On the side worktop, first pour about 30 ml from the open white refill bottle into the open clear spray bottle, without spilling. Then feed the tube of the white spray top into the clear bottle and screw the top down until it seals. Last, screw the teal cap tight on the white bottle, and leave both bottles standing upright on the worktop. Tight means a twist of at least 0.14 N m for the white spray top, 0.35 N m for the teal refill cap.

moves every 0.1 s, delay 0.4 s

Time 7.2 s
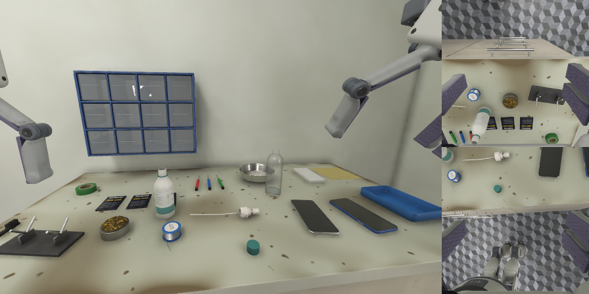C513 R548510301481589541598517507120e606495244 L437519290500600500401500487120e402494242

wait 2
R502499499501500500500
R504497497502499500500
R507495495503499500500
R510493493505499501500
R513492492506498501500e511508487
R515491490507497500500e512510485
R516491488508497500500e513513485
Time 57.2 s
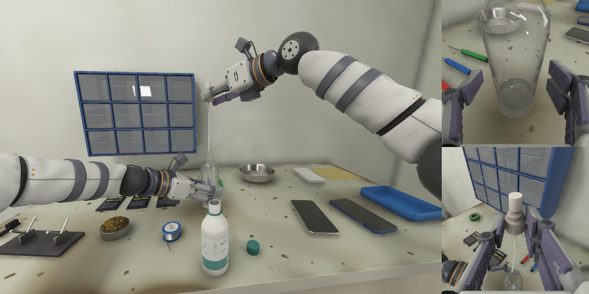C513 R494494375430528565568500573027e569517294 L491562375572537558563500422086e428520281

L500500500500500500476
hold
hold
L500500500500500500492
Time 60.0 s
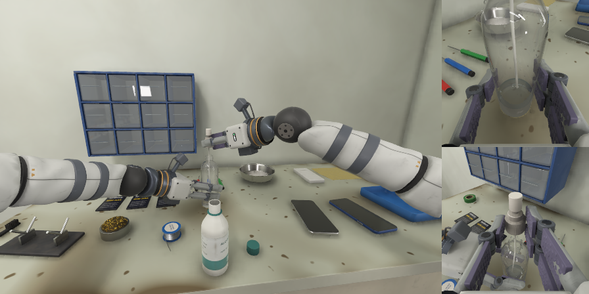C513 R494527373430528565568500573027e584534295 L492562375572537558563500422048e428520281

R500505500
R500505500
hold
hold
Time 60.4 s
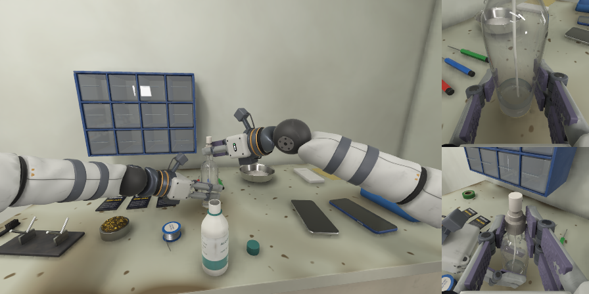C513 R494531372430528565568500573027e584537295 L491562375572537558563500422048e428520280

hold
hold
R500501500
R500503500
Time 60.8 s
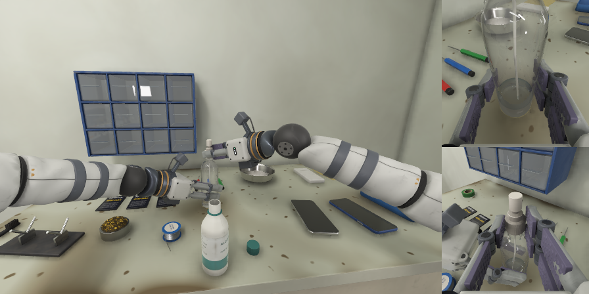C513 R494533372430528565568500573027e585537295 L491562375572537558563500422048e428520281

R500504500
R500503500
hold
R500501500500500500500
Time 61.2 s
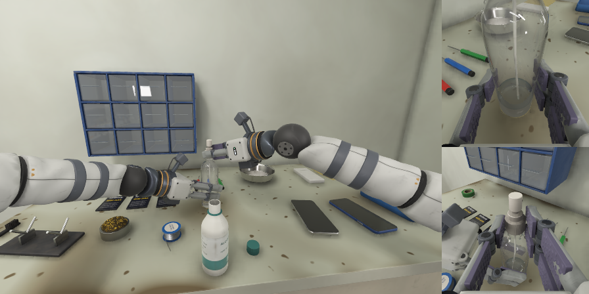C513 R494533372430528565568500573027e585538295 L491562375572537558563500422048e428520281

hold
hold
R500501500500500500516
hold
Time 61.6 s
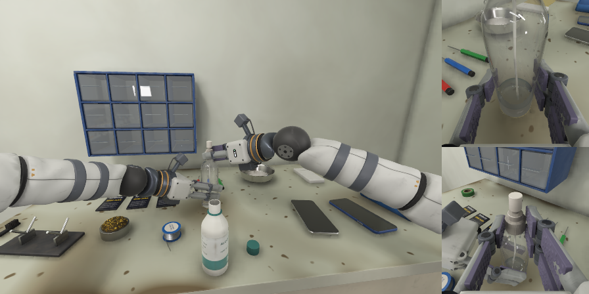C513 R494534372430528566568500573027e585538295 L491562375572537558563500422048e428520281

hold
hold
hold
hold
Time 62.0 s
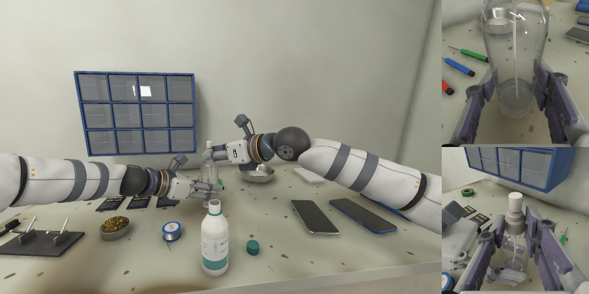C513 R494534372430527566568499573027e585538295 L491562375572537558563500422048e428520281

R500498498499500498500 L500498499501500501500
R501495496497500495500 L500495498503500502500
R502492494495500492500 L501491497506500502500
R502490492493500489500 L501489497507500502500
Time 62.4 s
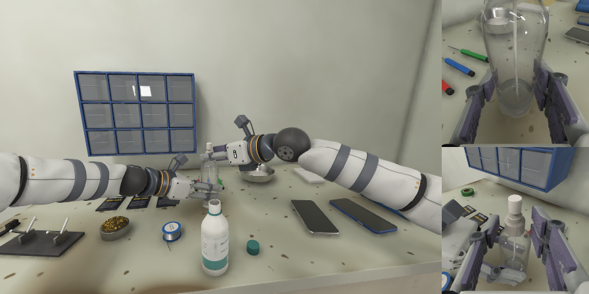C513 R494535372430528566568500573043e585538295 L491562374572537558563500422048e428520281

R502492491493501487500 L502490497507500503500
R503494491492501487500 L502493496507500503500
R503497490491502486500 L502495495508500503500
R503498489491502485500 L501496496509500504500
